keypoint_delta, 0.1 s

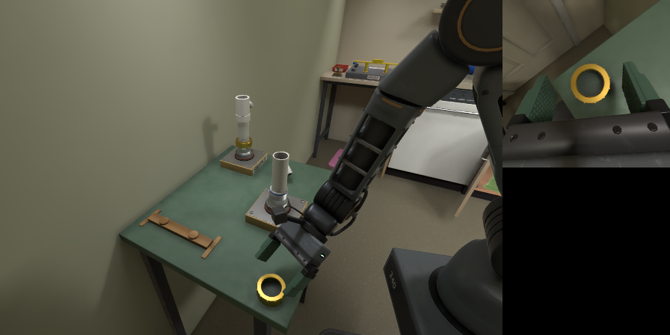R 46 446 294, -66 63 -42, -53 1 85, 83. Camera 513, -1 55 84, 100 1 0

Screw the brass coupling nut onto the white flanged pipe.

R498503499501501500501501500
